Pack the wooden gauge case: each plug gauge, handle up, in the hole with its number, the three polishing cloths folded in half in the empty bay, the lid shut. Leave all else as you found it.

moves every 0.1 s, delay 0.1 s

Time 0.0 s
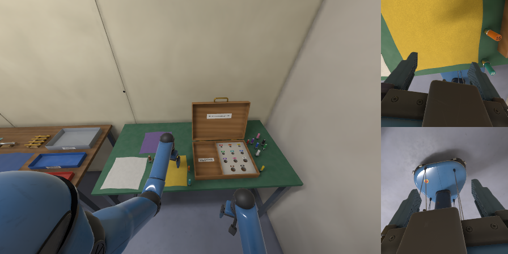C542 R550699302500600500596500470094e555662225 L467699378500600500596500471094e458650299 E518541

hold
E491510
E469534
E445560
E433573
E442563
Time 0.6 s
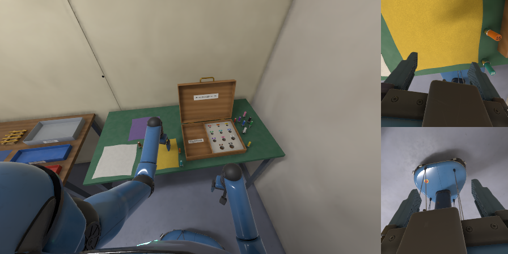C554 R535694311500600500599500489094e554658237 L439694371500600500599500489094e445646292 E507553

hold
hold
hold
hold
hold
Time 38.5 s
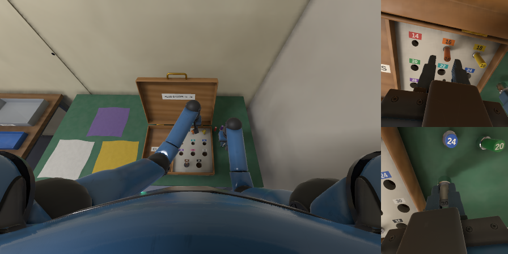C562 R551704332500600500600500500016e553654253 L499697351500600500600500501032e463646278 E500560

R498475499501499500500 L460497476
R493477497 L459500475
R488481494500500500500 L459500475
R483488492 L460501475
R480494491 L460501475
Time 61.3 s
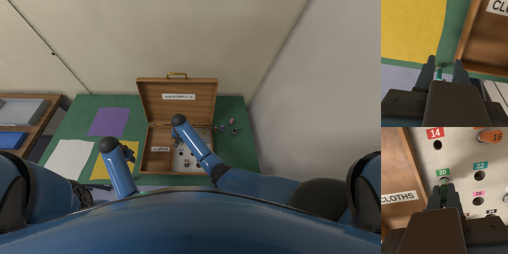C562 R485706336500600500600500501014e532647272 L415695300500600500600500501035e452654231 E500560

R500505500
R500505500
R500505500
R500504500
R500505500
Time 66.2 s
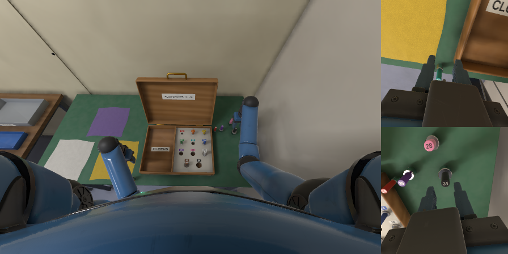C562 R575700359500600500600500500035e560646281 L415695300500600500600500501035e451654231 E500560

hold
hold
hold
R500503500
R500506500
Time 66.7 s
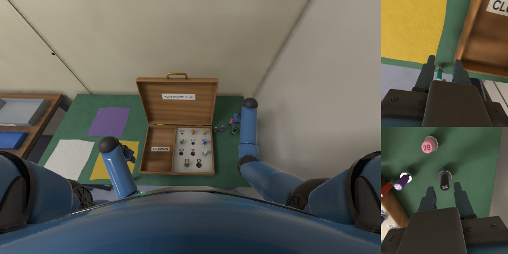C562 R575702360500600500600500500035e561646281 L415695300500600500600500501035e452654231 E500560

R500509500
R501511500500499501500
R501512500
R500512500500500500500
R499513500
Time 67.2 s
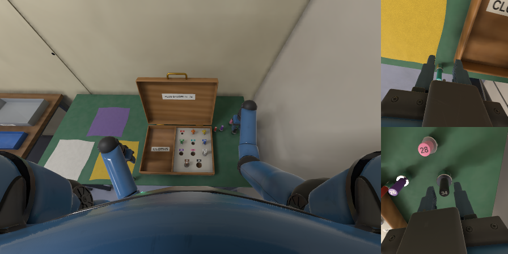C562 R575707360499600500600501501035e561646281 L415695300500600500600500501035e452654231 E500560

R500512500
R500509500
R500507500
R500504500
hold
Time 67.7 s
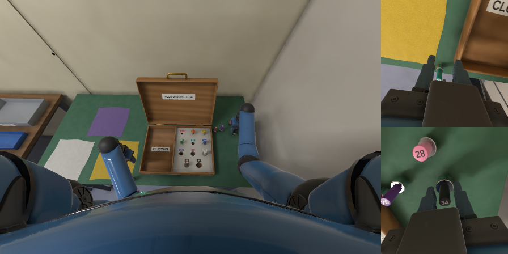C562 R575713360500600500600500501035e561646281 L415695300500600500600500501035e452654231 E500560

hold
hold
R500499500500500500465
hold
R500500500
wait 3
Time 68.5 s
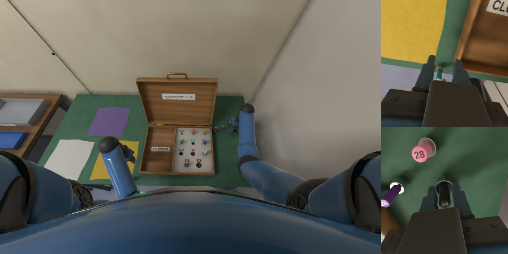C562 R575713360500600500600500501018e561646281 L415695300500600500600500501035e452654231 E500560

hold
hold
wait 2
R500492500
R500483500
R500472500
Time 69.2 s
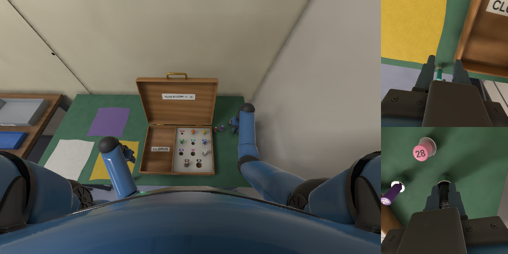C562 R575709360500600500600500501018e561646281 L415695300500600500600500501035e452654231 E500560

R499464498
R493460493
R485462487
R475476477
R466491469500500500500
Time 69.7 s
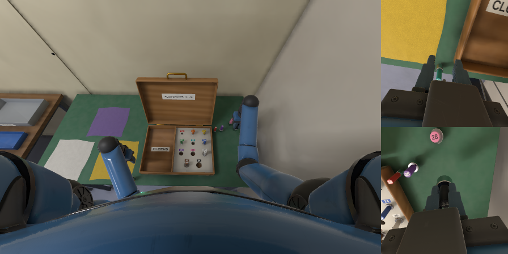C562 R567691352500600500600500501018e558649276 L415695300500600500600500501035e451654231 E500560

R463498465
R463499465
R463500465
R463500465
R463500466
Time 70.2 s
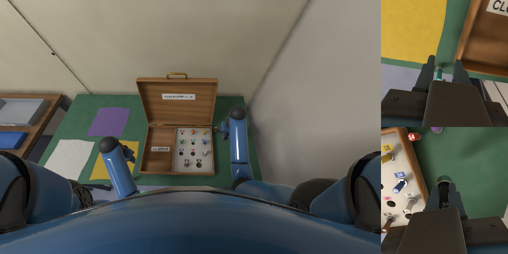C562 R548691334500600501600500501018e553654257 L415695300500600500600500501035e452654231 E500560

R462500466
R462500465
R463500465
R463500465
R463500465
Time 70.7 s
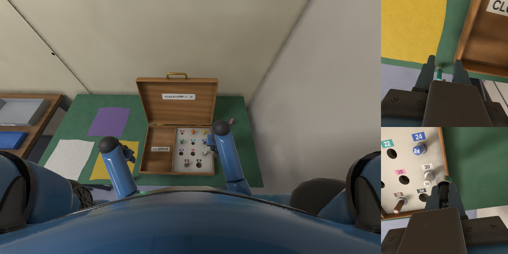C562 R528691315500600501600500501018e554655243 L415695300500600500600500501035e452654231 E500560

R463502465
R464506467
R474516477
R486526487
R494526494
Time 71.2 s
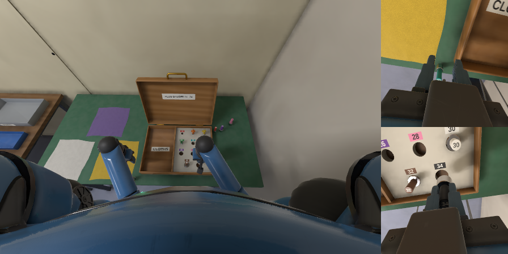C562 R513699301500600500600500501018e558655237 L415695300500600500600500501035e452654231 E500560

R498519498500500500500
R500509500
R500502500
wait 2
R500500500
R500501501
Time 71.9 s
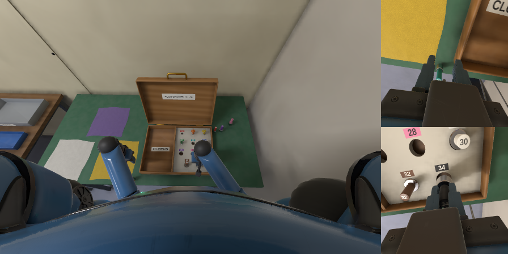C562 R513703301500600500600500501018e559655236 L415695300500600500600500501035e452654231 E500560

R499502501
R499502501
R500502500
R500503500
R500505499
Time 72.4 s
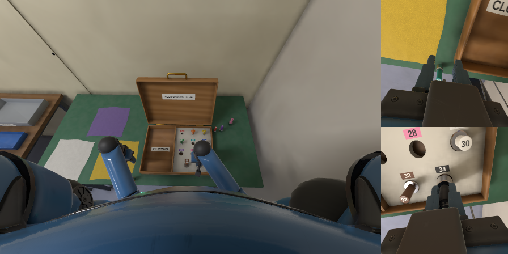C562 R512705301500600500600500501018e559655236 L415695300500600500600500501035e452654231 E500560

R500505500
R500505500
R500504500
R500504500
R500505500
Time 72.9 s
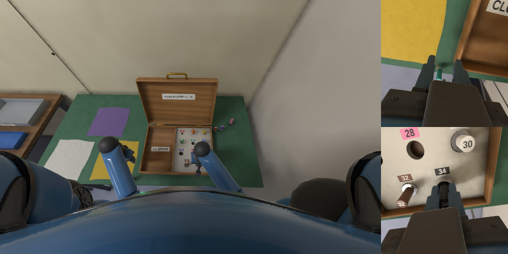C562 R512708301500600500600500501018e559655236 L415695300500600500600500501035e452654231 E500560

R500505499
R500504499
R500504500
R500505500
R500503500
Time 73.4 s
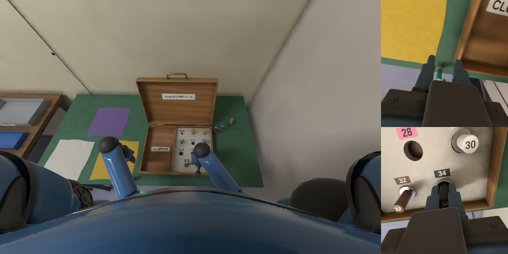C562 R512711301500600500600500501018e559655236 L415695300500600500600500501035e452654231 E500560

R500499500
hold
hold
hold
hold
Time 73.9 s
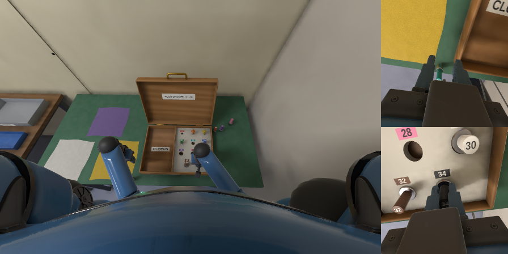C562 R512711301500600500600500501018e559655236 L415695300500600500600500501035e452654231 E500560

hold
R500500500500500500516
hold
hold
hold
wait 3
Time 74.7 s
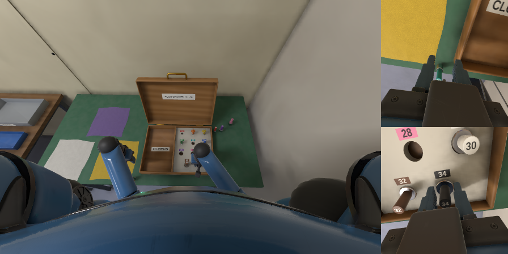C562 R512711301500600500600500501034e559655236 L415695300500600500600500501035e452654231 E500560

hold
R500493500
R500485500
R500475500
R503470502
R511472513500503500500
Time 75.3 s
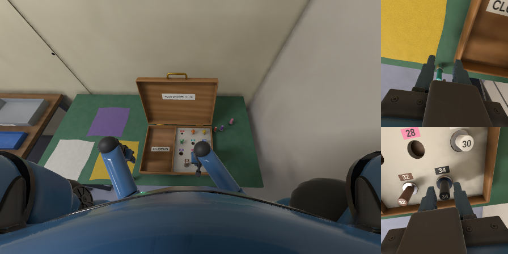C562 R512703301500600500600500501034e558655236 L415695300500600500600500501035e452654231 E500560

R519478524500507500500
R524487531500509500500
R527496534499509500500
R529500536500509499500
R529500536500510499497
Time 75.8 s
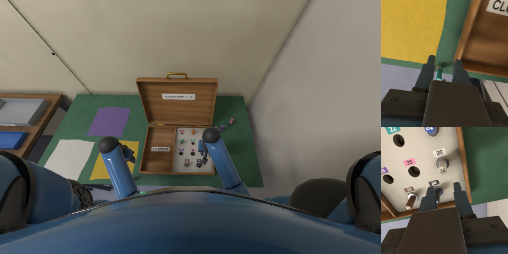C562 R524695316499600500599501487034e553655245 L415695300500600500600500501035e452654231 E500560

R529500536500510500500
R529500536501510500500
R529500536501510499500
R528500536500509499500
R528500537500509499500
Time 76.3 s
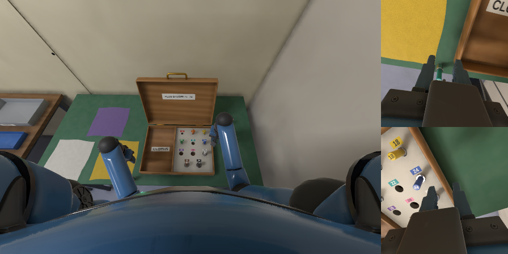C562 R542695338500600500594500467031e552653261 L415695300500600500600500501035e452654231 E500560

R527500538501509499500
R522500539501507500500
R516500540500504500500
R510504537
R506510530
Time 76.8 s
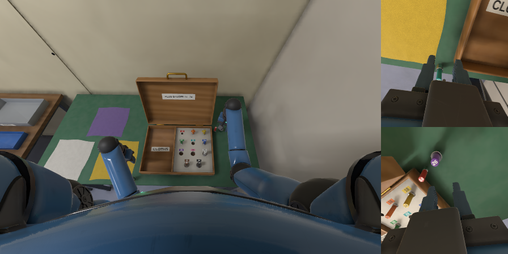C562 R552696359500600499590500457031e553647280 L415695300500600500600500501035e452654231 E500560

R503513517
R500513505
R499509499
R499503498501500500500
hold
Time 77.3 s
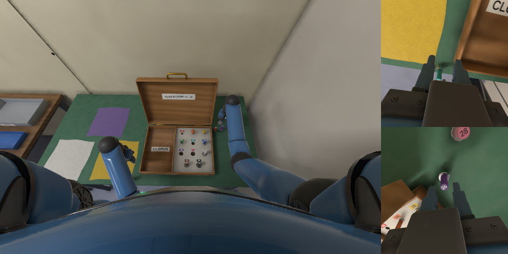C562 R553701363500600499590500457031e554645284 L415695300500600500600500501035e452654231 E500560

hold
R500503501
R500506501
R500509501
R500511501
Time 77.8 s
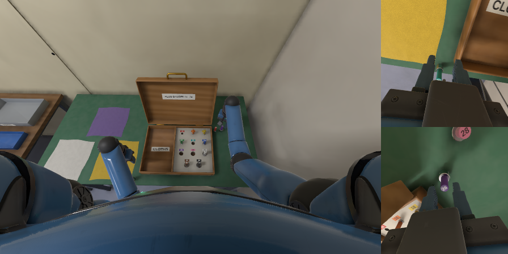C562 R553704364500600500590500457031e554645284 L415695300500600500600500501035e452654231 E500560

R500512500
R500512500
R500512500
R500512500
R500510499
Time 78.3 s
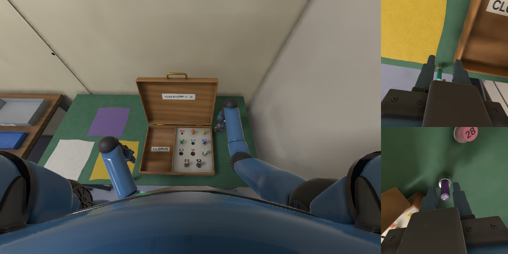C562 R553710364500600500590500457031e553645284 L415695300500600500600500501035e452654231 E500560

R500507500
hold
R500501500
hold
hold
R500499500500500500469
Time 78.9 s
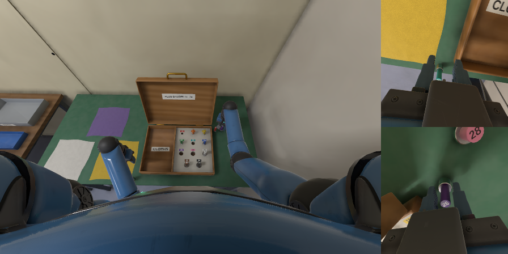C562 R553713364500600500590500457031e553645285 L415695300500600500600500501035e452654231 E500560

hold
hold
hold
hold
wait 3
R500493499
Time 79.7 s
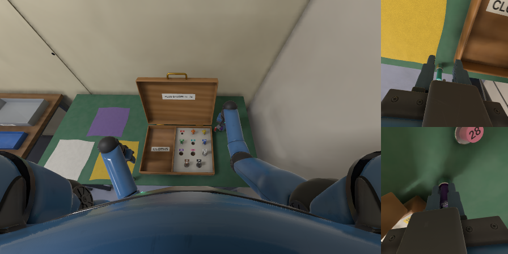C562 R553712364500600500590500457015e553645285 L415695300500600500600500501035e452654231 E500560

R500484500
R500473500
R499465499
R496461492
R490462484
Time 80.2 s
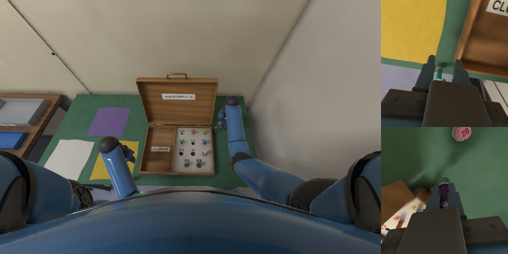C562 R551695362500600501590500457015e553646283 L415695300500600500600500501035e452654231 E500560

R482476473
R475491464
R468499462500498500500
R463500466500495500500
R459500472499492500500
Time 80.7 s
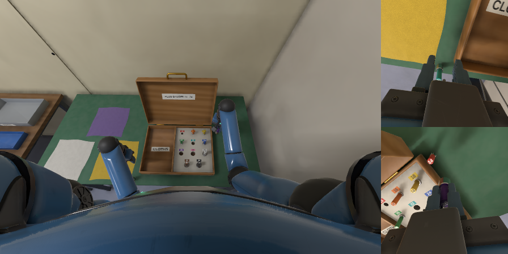C562 R535691344500600501592500462015e550651268 L415695300500600500600500501035e452654231 E500560

R456500477499491500500
R455501479500490501500
R455501478500490501500
R455500478500490500500
R455499478499490500500
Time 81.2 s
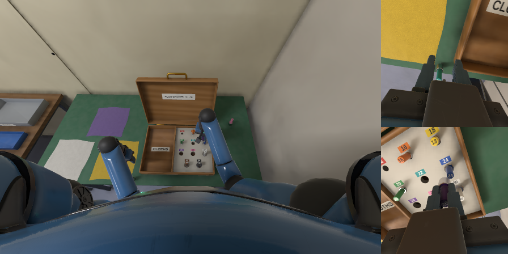C562 R511691331501600501598500480015e545653262 L415695300500600500600500501035e452654231 E500560

R455499478499490501500
R455500479500489501500
R455502479500489501500
R458505480500490500500
R470515485500493500500
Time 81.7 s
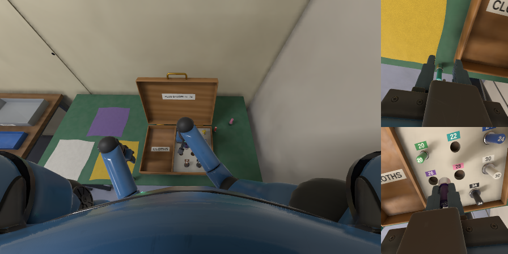C562 R489692321501600501600499498015e539652261 L415695300500600500600500501035e452654231 E500560

R483525492
R493526497
R499519499
R501509500
R501502500
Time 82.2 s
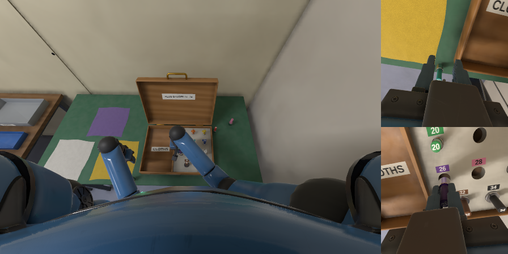C562 R484703318500600500600500500015e538652259 L415695300500600500600500501035e452654231 E500560

hold
hold
R500500500
R500501501
R500501502
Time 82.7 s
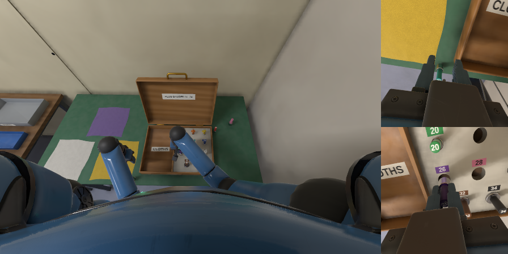C562 R484703319500600501600500500015e538652260 L415695300500600500600500501035e452654231 E500560

R500502501
R500503500
R500503500
R500504500
R500505500
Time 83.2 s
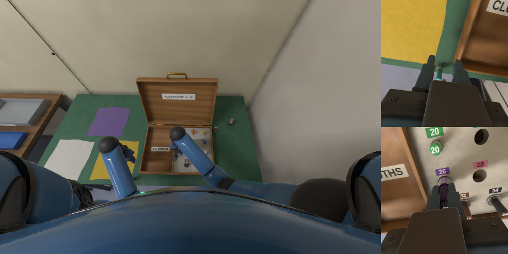C562 R484706319500600501600500500015e538652260 L415695300500600500600500501035e452654231 E500560

R500505500
R500504500
R500504500
R500505500
R500505499
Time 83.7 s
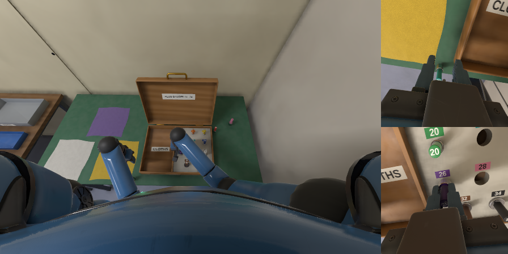C562 R484708319500600501600500500015e538652260 L415695300500600500600500501035e452654231 E500560

R500505499
R500505500
R500504500
R500504500
hold
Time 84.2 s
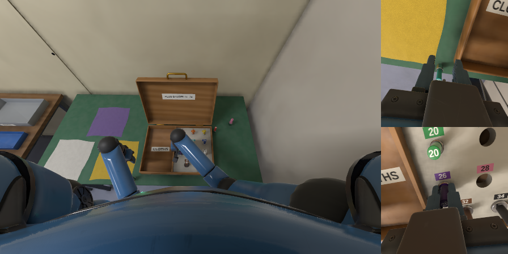C562 R484711319500600500600500500015e538652260 L415695300500600500600500501035e452654231 E500560

R500499500
hold
hold
hold
hold
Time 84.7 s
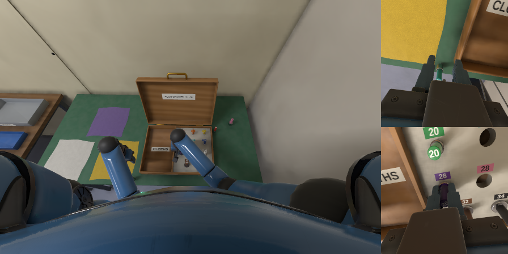C562 R484711319500600500600500500015e538652259 L415695300500600500600500501035e452654231 E500560

hold
R500500500500500500517
R500500500
hold
hold
hold
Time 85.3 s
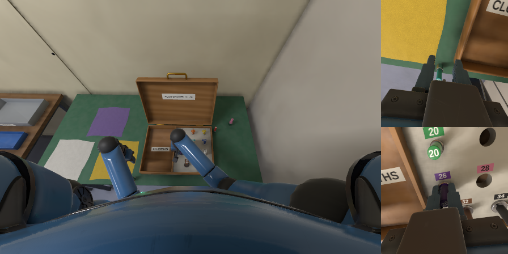C562 R484711319500600500600500500031e538652260 L415695300500600500600500501035e452654231 E500560

hold
hold
hold
R500493500
R500484500
R501474501
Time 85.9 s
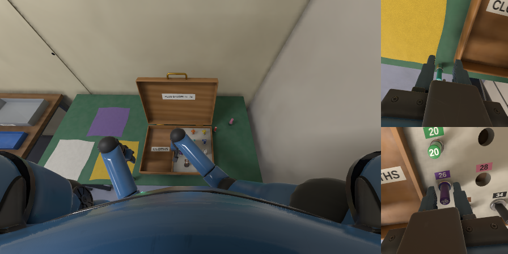C562 R484706319500600501600500500032e538652260 L415695300500600500600500501035e452654231 E500560

R504469503
R516472511501500500500
R528480520502499500497
R536490526503500500500
R539497528504500500500
